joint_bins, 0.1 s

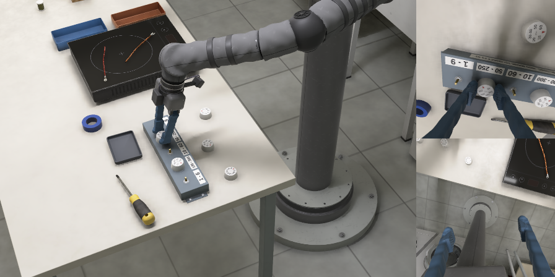R joints 115 34 -79 125 -100 120 -133, 327 -94 345, 0 0 -100, 11 -99 0, 124. L joints 88 4 -107 54 -110 74 -164, 704 -3 54, 25 -8 -97, 27 96 -1, 32. Camera 1427 1086 1327, -45 -55 -71, -75 66 -4

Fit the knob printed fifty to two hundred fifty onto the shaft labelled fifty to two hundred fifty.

128 128 128 128 128 128 128 255 128 128 128 128 128 128 128 108
